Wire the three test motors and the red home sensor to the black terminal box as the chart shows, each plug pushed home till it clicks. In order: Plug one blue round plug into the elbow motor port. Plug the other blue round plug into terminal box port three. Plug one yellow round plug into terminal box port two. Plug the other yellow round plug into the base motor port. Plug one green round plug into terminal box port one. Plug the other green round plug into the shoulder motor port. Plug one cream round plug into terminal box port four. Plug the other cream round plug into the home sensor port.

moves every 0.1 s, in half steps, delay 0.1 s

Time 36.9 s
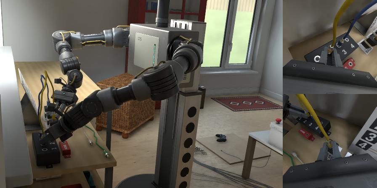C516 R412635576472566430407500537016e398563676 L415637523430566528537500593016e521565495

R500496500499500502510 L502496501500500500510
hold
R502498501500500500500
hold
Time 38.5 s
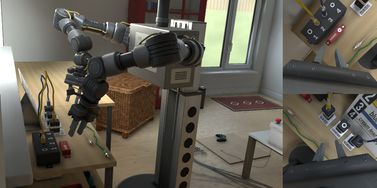C516 R424627613482593468402486513034e400532674 L447629525469595506561515578034e519537496

R486506629566476500500e514468481 L572498510454524456500
R483510626565476500500e513484470 L568502511456522456500
R484516622566476500500 L566508509455522454500
R485524610565476500500 L560516509455524454500e391492606
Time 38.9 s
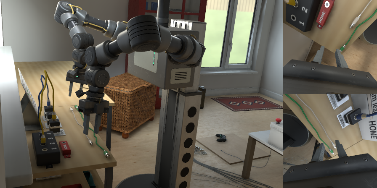C516 R421628642483598514402485486037e403524669 L463629527500597476579515560037e497527513

R488536601565476500500e524526409 L555528510456524456500e388508624
R492544579558480500500e528542396 L543540508462520460500e396526632
R497546553549482502500e529562400 L532546505466518465500e412548618
R501540532537486500500e524558424 L522538504476514476500e440552585
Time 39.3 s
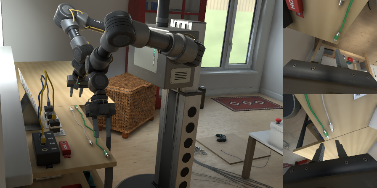C516 R419635659479586546405494468037e406529656 L472634529519585451589506545037e480529531

R501528519523490500500e522538446 L513526504484508485500
R502512509510496501500
L502504501497502497500
hold
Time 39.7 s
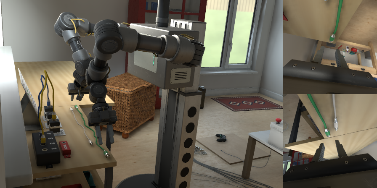C516 R419641664475577559408500461037e410538644 L475640529526575439592500539037e472537543

hold
hold
R500518500502500501493 L502518501502500501496
R502538501502500501489 L502538501502500501491
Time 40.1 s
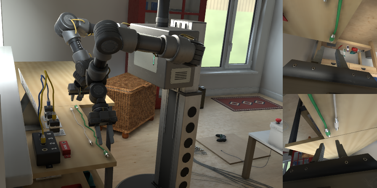C516 R419641664475576559408500461037e410538644 L475640529526574438592500538037e471537544

R502548501502500501500 L501552498502500501500
R500544500 L499548498502502501491
R500534500 L500536500
R500520500 L499520502
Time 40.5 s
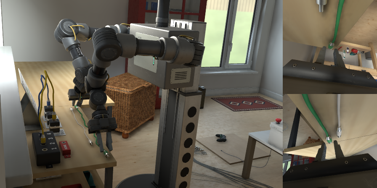C516 R419650664475575561408500461026e411548642 L475650529525576439593500538026e471547543

R500508500 L502508501
hold
L500500500
R502500501500500500474 L500500500500500500474
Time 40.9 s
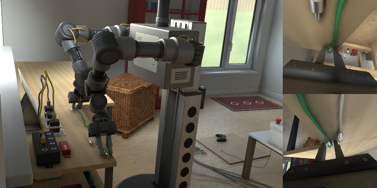C516 R419652664475576560408500461026e411549642 L476651529525576439593500538026e471548543

hold
hold
hold
hold
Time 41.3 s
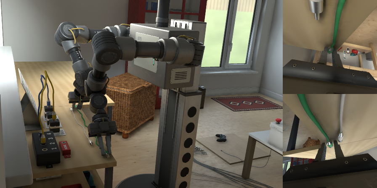C516 R419652664474576560408500461016e411549642 L475651529525576439593500538016e470548543

hold
hold
hold
R500486500498502501500 L500488500501498502500
R499472498492504500500 L498474499505496505500
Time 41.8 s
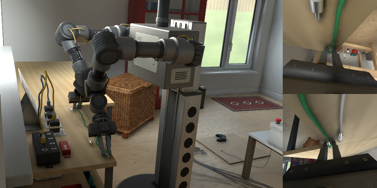C516 R419652664475576560408500461016e411549642 L476651529525576439593500538016e470548543

R498452493479508500500 L492454498515492515500
R495440488464514502500e475410574 L485440496524486524500
R493440479453520503500 L476440491531482530500
R491446473449524502500 L470448489536480535500
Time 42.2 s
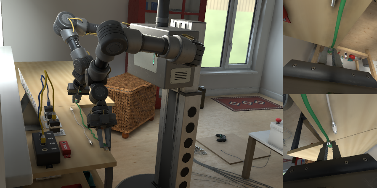C516 R418642662477585547405492469016e407537650 L473642528519585451589506545016e476537535

R491456466450522500500e468456632 L463456490537480538500e609468381
R488460461448522502500e474476636 L460460488539480538500e620500378
R490466455447524504500 L456468485539480538500e617512396
R490468447445524503500e486500613 L452472484537480538500e609514417
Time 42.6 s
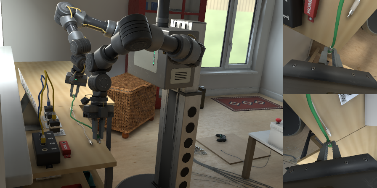C516 R416632654482598513402483492016e401525681 L464632526497598479577515561016e503529507

R492470441447522504500e487522604 L450478486537480538500e598520432
R491474437445522503500e491530591 L448482485537478538500
R491478429445522503500 L444484484539478538500
R495478422448522502500 L444486484539480538500
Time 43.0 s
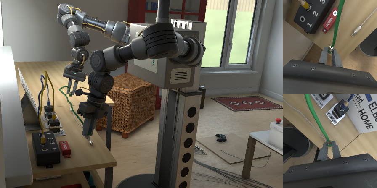C516 R415627643480596483402482512016e399528696 L455628523476597500565516574016e518532497

R501482411448522502500 L442490483537480538500
R502486399447522504500 L438492484537480538500
R502492384447522504500 L434496485537480538500
R497498374449522502500e488572455 L426500483537480538500
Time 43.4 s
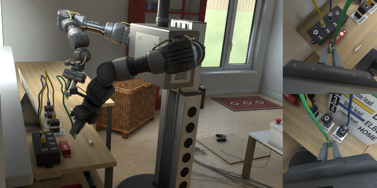C516 R415623620472582450407490536016e397539699 L441626519447583521548509587016e534546489

R475504383458518502500e495580474 L414506473532482532500
R451510403466512503500e496584505 L407512467524486526500
R440518435479508502500 L416520474514492516500
R444522463487504501500 L436524484508496509500e454528516
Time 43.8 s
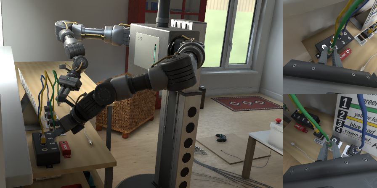C516 R408624601465568436411498546016e396551695 L426627514432568528539501592016e533555490

R468520482494500500500 L465520492
R490518493 L488518497
hold
hold
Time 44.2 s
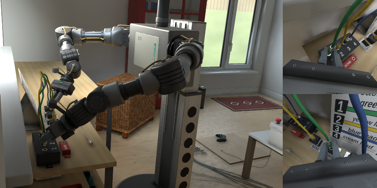C516 R402628598465566434412500547016e396559698 L419631512430566529538500593016e526559492

L499502502
hold
hold
R502502499
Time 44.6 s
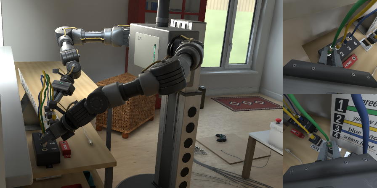C516 R402628598465566433412500547016e396559698 L419631512430566529538500593016e526559492

R502510499 L499508504
R500518500 L498516506
R500520500 L497518503
R500516500 L498514501
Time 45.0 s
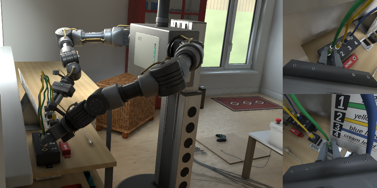C516 R402631598465566434412500547016e396561698 L419633512430566529538500593016e525561492

R502514501 L499514502
R502514501 L501516502
R500518500 L502520501
R500524500502500499500 L499524502499500498500
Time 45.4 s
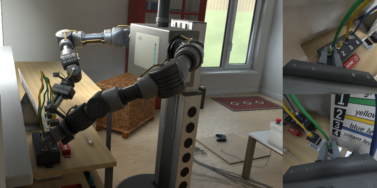C516 R402633598464565433412500547016e397565699 L419636512430565528538500593016e525563493

R500526500503500497500 L499526502499500496500
R500528500 L499528502
R500526500 L499528502
hold
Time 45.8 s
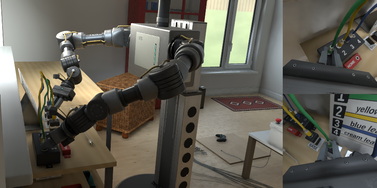C516 R402635598464565433412500548016e397566699 L419637512430565528537501593016e524564493

R500514500 L500514500
R500506500 L500506500501500496500
R500502500502498499500 L500502500501500498500
R500498500 L499498502
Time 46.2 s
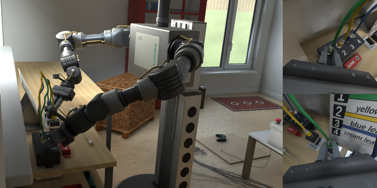C516 R402635598464565433412500547016e397566699 L419637512430565528537500593016e525564493

R500498500500500500500
hold
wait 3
R500498500500500500510 L499498502502500501510
hold
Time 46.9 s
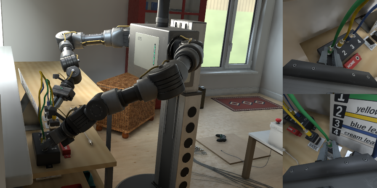C516 R402635598465566433412500547016e397566699 L419637512430566528537500593016e525564493

hold
L502500501
hold
hold
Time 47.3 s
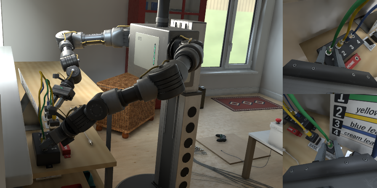C516 R402634598464566433412500547026e397566699 L419637513430565528537500593026e525564493

R505498505e498490501 L507498498498502499500
R510494515502500501500e496484505 L516494494
R520486533508496500505 L533486493493504494505
R531480551515492498500 L555478497487508488500
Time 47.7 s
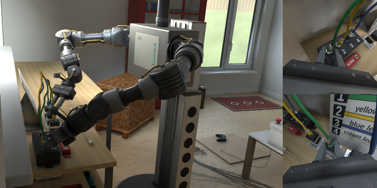C516 R404634600465566434412500547026e397564699 L421636512431566528538500592026e526563492

R546476565526486497506 L568472515481512480506e520438487
R558476575538480498500 L576474540473518471500
R556478581548476499500 L570476560467522463500
R545484584555474497500e508388442 L564482568462526460500
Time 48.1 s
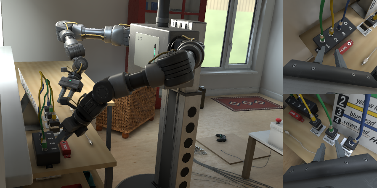C516 R414629613472579445407492535032e396551699 L435631517445580523548508588032e530552490

R526490582557474498500 L552488571460526459500
R512496581559472498500 L544492573458526457500e391422562
R501502577559472496500 L537494573458526457500e377428581
R491504576559472496500 L533496572458526457500e369438602
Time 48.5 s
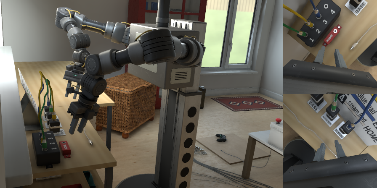C516 R418627632482596479402484509032e398530688 L446629533476597503568515572032e509533502

R486508571557472496500 L530502569460524459500
R485512568559472498500 L526506568460524459500
R486520565559472498500 L526516563458526457500
R487530559559472498500 L525528559458526457500e386510657
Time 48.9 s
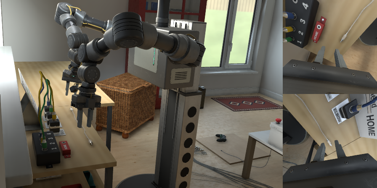C516 R415630645484598514402487483032e401527677 L452630546502597477583511555032e484528526

R492540550555472497500 L521540550463524462500e405520658
R498546537549476497500e525532393 L517544536468520468500e427534639
R502544523538482498500e528526402 L512540522476514476500e449544604
R503532511525488499500e522524431 L509530513484510485500e471538566
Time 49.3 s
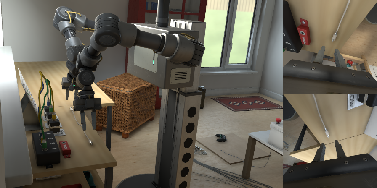C516 R414638653482589541406497466032e403532662 L455637553518588456591503542032e471532549

R503518505515492500500 L504518507492506491500e486522535
hold
hold
hold
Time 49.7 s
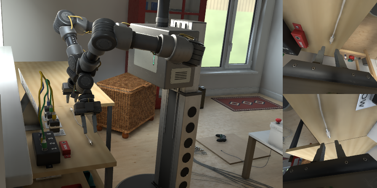C516 R414641654480585548408500461032e406535653 L456640555521584450592500539032e467537558

R500498500
hold
hold
R500520500500500500497 L500520500500500500497
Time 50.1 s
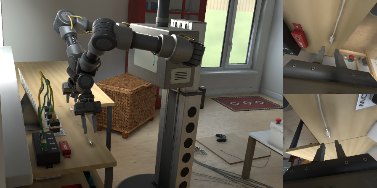C516 R414641654480585548408500461032e406535653 L456640555521584451592500539032e467537558

R500538500502500501492 L501538498502500501492
R500548500 L501548498
R501546498502500501492 L499546498
R500536500 L502534501
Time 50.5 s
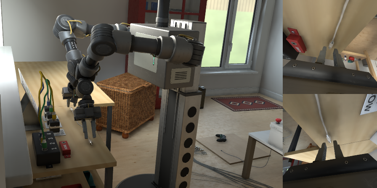C516 R414648654480585549408500461022e406541651 L456648554521585451592499539024e466542558

R500520500 L501520502
R500508500 L499508502499500502500
hold
hold
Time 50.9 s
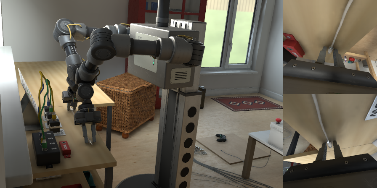C516 R414652654479585549408500461022e406546650 L456652555521585451592500539024e465547558

R500500500500500500478 L501500498500500500476
hold
hold
hold
hold
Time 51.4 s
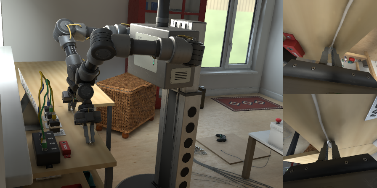C516 R414652654479585549408500461012e406546650 L456652554521585451592500539012e465547558

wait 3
R502486501496502499500 L502486501501498502500
R502472499490502499500 L500472500506496508500
R500452494478506498500 L494452498513488518500
R498438491466512496500e476424591 L487440496521482527500e537430423
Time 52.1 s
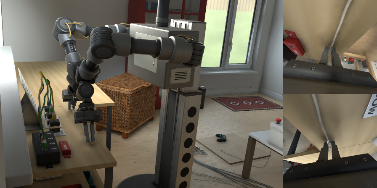C516 R414649654480587545407499462012e404540656 L455648554518587454591503541012e468541553

R496438486454516495500e472430627 L479440494527476535500e552428405
R497446482447516495500e470462656 L475448493530474540500
R495454476445516497500e477486660 L471456492532472542500
R496460472445516495500e490496651 L469462491532472542500
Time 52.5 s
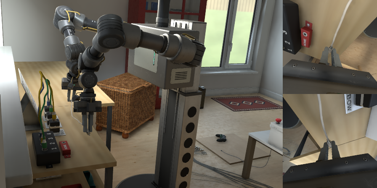C516 R414637651487598516404491474012e399530684 L451637553500596473581516557012e479529533

R497466466445516495500e500506639 L467468491532472542500
R497470460443516494500 L464472488532472542500
R499474452443516494500 L462478489530474542500
R501478446443518494500 L459482490530472542500
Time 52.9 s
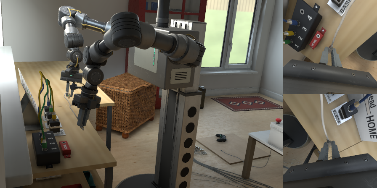C516 R413630643490597479401488490012e399534711 L444630551475596492561523576012e494529515

R508482427445518497500 L457486490530472542500
R517484405445516497500 L455488489531472544500
R527486385449514496500e488562484 L452490493531474544500e559558446
R534490373455512496500e484560448 L449490496531474544500
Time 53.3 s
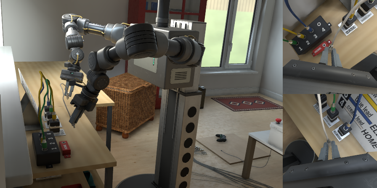C516 R415626627488583445401490506012e399546718 L435627549447585503538520590012e506539502

R540496366464510496500e480560411 L444494501532474542500
R542500368468508497500e485562400 L436498498532474542500
R543502373471508498500e491570400 L420504488526476539500
R541506379471508498500e499580408 L408512480520480531500
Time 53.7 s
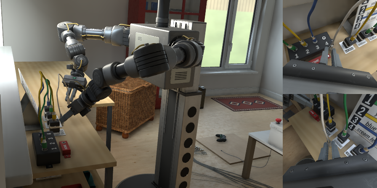C516 R423625601485567427401495516012e396558699 L423626549424565508516507598012e513555498

R537518400474506497500e510600436 L413518477513488520500
R526528431476506497500e518608472 L431522480507494512500
R516528465e519586493 L460522488
R508520488e512548501 L484518499501500502500
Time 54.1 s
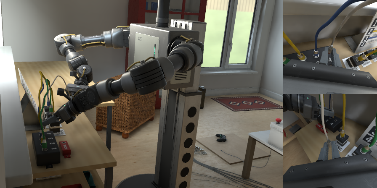C516 R428628583482554418402500521012e398575690 L407629543416554506507500600012e509564500

R505512497498500501500e506522502 L499512504
hold
hold
R502502501
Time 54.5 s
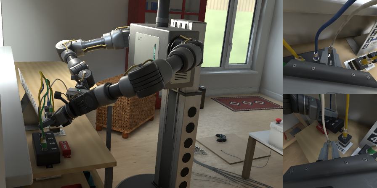C516 R429630582481553417402500522012e399578691 L406631544416553506507500600012e509565501

hold
hold
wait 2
L500506500499500502500
L499512502
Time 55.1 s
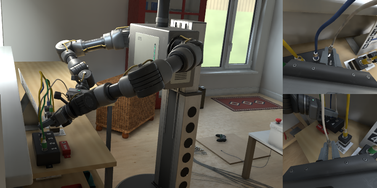C516 R429630583482553417402500521012e399578691 L406632544415553506507500600012e509566501

L501516502
L500514500
L500514500
L500516500
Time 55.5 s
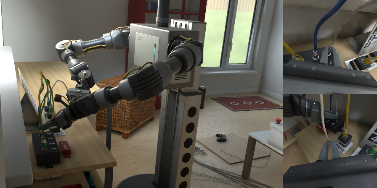C516 R429630583482553417402500521012e399578691 L406635544415553506507500600012e508569501

L502518501501500498500
L502522501
L500524500
L500526500499500496500
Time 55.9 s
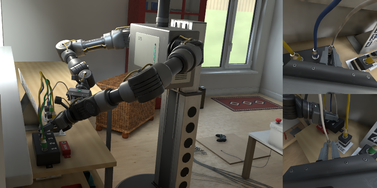C516 R429630583482553417402500521012e399578691 L406636544415552506507500600012e509570502

L500526500
hold
L502510501
L502504501501500498500
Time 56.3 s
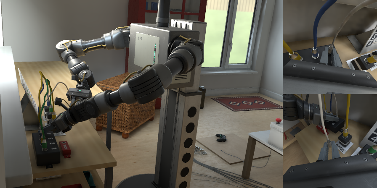C516 R429630583482553417402500521012e399578691 L406637544415552506507500600012e509571502

L502498501
L502496501
L500494500
hold
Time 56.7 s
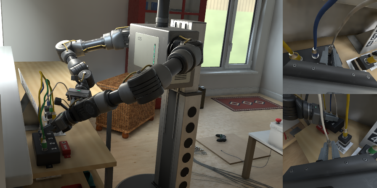C516 R429630582482553417402500521012e399578691 L406637544415553506507500600012e509571502

hold
R502500501 L502494501499500502510
hold
hold
hold
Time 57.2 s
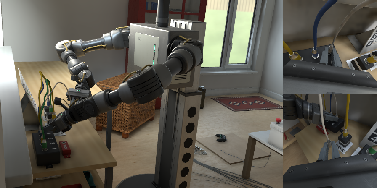C516 R429630582482553417402500521012e399578691 L406637544415553506507500600012e509571502

hold
hold
hold
L500504500
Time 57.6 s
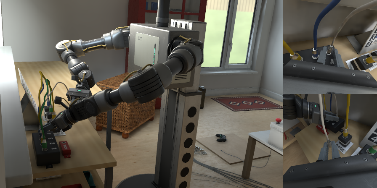C516 R429630583482553417402500521012e399578691 L406636544415552506507500600022e509570502

L508500500
L523494500500502500500
R501498496 L545488494499504498503e531482478
R501500490 L571482491499504498500e549472468
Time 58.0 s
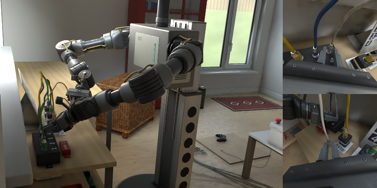C516 R429630583482553417402500521012e399578691 L408636544415552506507500600022e510570501

R503500482 L588474484499508496508e570464460
R503500474 L597472474498514491500
R506500466 L598468462498520487507
R505500460 L597470451496524484500
